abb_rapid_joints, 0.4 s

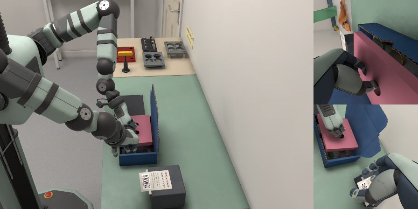R joints 148 19 6 108 -13 -28 -44, 487 -157 187, -19 5 -98, 67 73 -10, 22, tips 13 15 104, 13 63 105, 6 37 63, -9 34 55. L joints 120 22 43 126 22 37 -94, 480 57 83, 60 25 -76, -25 96 11, 9, tips 13 -23 104, 13 -53 105, 6 -37 55, -8 -35 49. Torso joints 798. Base. Camera 666 -789 878, -10 78 -61, 99 15 3
T_ROB_R: MoveAbsJ [148.3,19.0,5.6,107.5,-13.0,-28.0,-43.6], vmax, fine, tool0;
T_ROB_R: g_MoveTo 22.3;
T_ROB_R: Set_thumb [12.9,14.9,104.1];
T_ROB_R: Set_index [13.1,63.1,104.9];
T_ROB_R: Set_middle [5.7,36.6,62.5];
T_ROB_R: Set_ring [-8.7,33.6,55.2];
T_ROB_L: MoveAbsJ [119.7,21.7,43.4,125.8,22.4,37.1,-94.3], vmax, fine, tool0;
T_ROB_L: g_MoveTo 8.7;
T_ROB_L: Set_thumb [13.3,-23.5,104.3];
T_ROB_L: Set_index [12.9,-52.9,105.3];
T_ROB_L: Set_middle [5.6,-36.6,55.4];
T_ROB_L: Set_ring [-8.4,-35.1,49.2];
Set_torso [798.2];
Set_base [0.0,0.0,0.0];

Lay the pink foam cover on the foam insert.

T_ROB_R: MoveAbsJ [148.1,19.0,5.6,107.6,-13.1,-27.8,-43.7], vmax, fine, tool0;
T_ROB_R: g_MoveTo 22.2;
T_ROB_R: Set_index [13.1,62.3,105.2];
T_ROB_R: Set_middle [5.7,36.6,62.7];
T_ROB_R: Set_ring [-8.7,33.6,55.1];
T_ROB_L: MoveAbsJ [114.0,21.0,42.8,122.1,20.2,39.6,-97.2], vmax, fine, tool0;
T_ROB_L: g_MoveTo 0.0;
T_ROB_L: Set_thumb [13.5,-27.5,103.2];
T_ROB_L: Set_index [13.5,-48.7,104.2];
T_ROB_L: Set_middle [5.6,-37.1,54.8];
T_ROB_L: Set_ring [-8.4,-35.1,49.3];
Set_torso [800.2];
Set_base [0.0,0.1,0.0];
